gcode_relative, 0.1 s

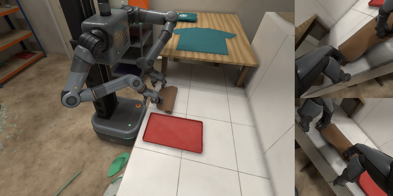R 355 -144 25, 1 -1 -100, 94 33 1, 86, tips 17 -4 124, 28 98 125, 6 98 124, -13 40 66. L 355 32 30, 0 10 -100, -98 -19 -2, 43, tips 17 -17 124, 26 -76 124, 6 -76 125, -13 -40 66. Base. Camera 539 -857 770, -21 69 -69, 96 27 -2

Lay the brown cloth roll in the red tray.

T1 G91 G1 X-0.1 Y0.2 Z5.7 A0.0 B0.0 C0.0 S85.9
T2 G91 G1 X0.1 Y0.2 Z6.3 A0.0 B0.0 C0.0 S42.9
